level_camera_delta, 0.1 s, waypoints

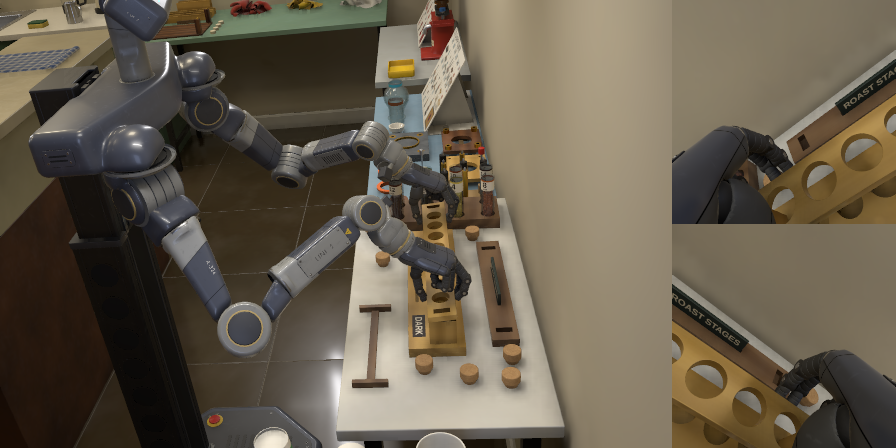R 114 829 1132, 9 100 -2, 99 -10 -9, 50, tips 15 12 124, 23 77 125, 6 77 125, -10 42 58, -21 41 53. L 137 831 1431, 9 100 -2, -99 9 8, 50, tips 15 -13 125, 24 -78 125, 6 -78 125, -10 -42 58, -22 -41 53. Base. Camera 929, -6 50 87, 99 11 0

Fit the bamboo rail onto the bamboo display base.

R500507500501500509486t500506500i500498500m500495499r500500500l500500500 L500507500501500509485t500494500i499503500m500503500r501500500l501500500 B500500500
